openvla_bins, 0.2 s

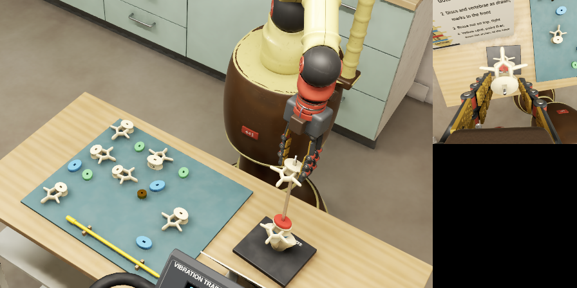R 180 46 1478, -10 73 68, -76 -50 42, 50. Base. Camera 1417, 5 -70 -72

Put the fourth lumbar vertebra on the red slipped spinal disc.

128 143 145 107 114 141 88 128 128 128
